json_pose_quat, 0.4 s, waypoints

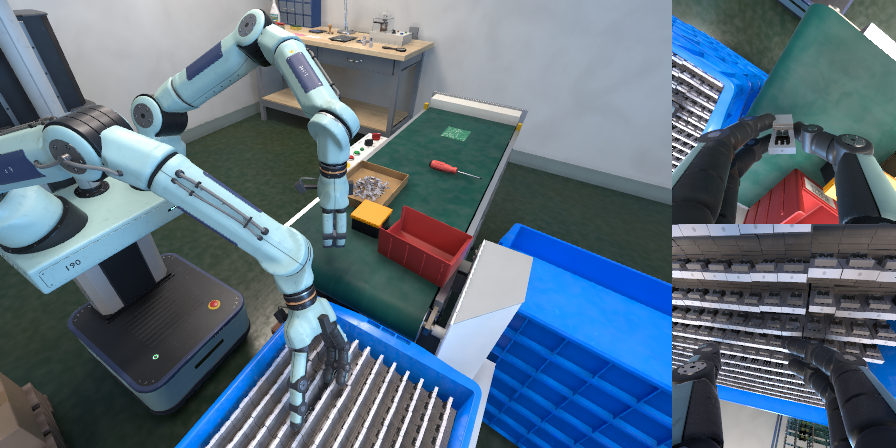R 846 -53 733, 47 -19 -86, 8 98 -18, 88, tips 0 -96 175, 15 12 176, -15 16 178. L 685 210 845, 4 -3 -100, -60 80 -4, 17, tips 0 20 176, 15 -19 178, -15 -20 178. Camera 998 -307 1381, -39 67 -64, 85 53 3
{"right": {"position": [0.846, -0.053, 0.733], "rotation": [0.246, 0.017, 0.964, -0.097], "gripper": 0.088, "thumb": [0.000, -0.096, 0.175], "index": [0.015, 0.012, 0.176], "middle": [-0.015, 0.016, 0.178]}, "left": {"position": [0.685, 0.210, 0.845], "rotation": [0.013, -0.314, 0.949, -0.019], "gripper": 0.017, "thumb": [0.000, 0.020, 0.176], "index": [0.015, -0.019, 0.178], "middle": [-0.015, -0.020, 0.178]}}

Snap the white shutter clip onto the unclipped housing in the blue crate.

{"right": {"position": [0.847, -0.054, 0.724], "rotation": [0.240, 0.015, 0.966, -0.094], "gripper": 0.091, "thumb": [0.000, -0.097, 0.175], "index": [0.015, 0.016, 0.178]}, "left": {"gripper": 0.003, "thumb": [0.000, -0.003, 0.166], "index": [0.015, -0.002, 0.172], "middle": [-0.015, -0.002, 0.172]}}
